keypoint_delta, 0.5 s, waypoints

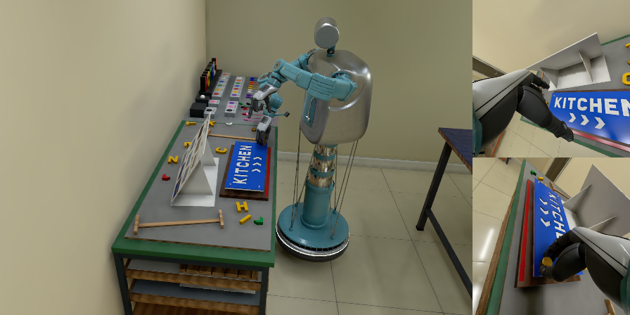R 163 920 1746, 0 100 0, -62 0 -78, 19, tips 17 27 124, 24 61 126, 6 61 125. L 123 684 1579, 0 100 0, 82 0 57, 72, tips 16 12 123, 16 -106 124, 7 -43 74. Base. Camera 1820, 1 50 86, 100 -2 0

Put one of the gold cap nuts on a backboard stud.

R499502502499500466500500533t500516496i498489496m500494498 L500500500496500497503500502t500501500i500501500m500499499 B500500500
